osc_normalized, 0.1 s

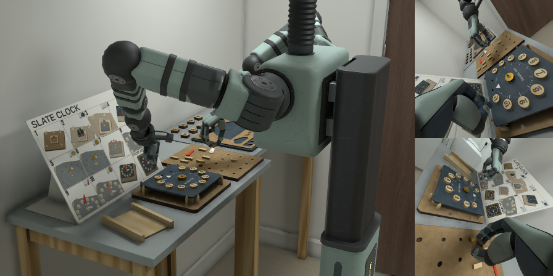R 406 -222 90, -1 -1 -100, 69 72 -1, 16, tips 12 24 104, 20 53 105, 5 54 105, -9 35 50. L 459 43 96, 0 -1 -100, -35 94 -1, 0, tips 18 -37 67, 15 -40 105, 5 -36 62, -8 -34 55. Base. Camera -425 1337 741, 45 -83 -34, -88 -48 0

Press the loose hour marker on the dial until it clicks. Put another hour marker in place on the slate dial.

[0.049, 0.133, 0.000, -0.001, -0.003, 0.081, 0.97, 0.000, 0.000, 0.000, 0.000, 0.000, 0.000, 0.000, 0.000, 0.000, 0.000, 0.000, 0.000, 0.008, 0.069, -0.002, 0.000, 0.000, 0.000, 1.00, 0.000, 0.000, 0.000, 0.000, 0.000, 0.000, 0.000, 0.000, 0.000, 0.000, 0.000, 0.000, 0.000, 0.000, 0.000]
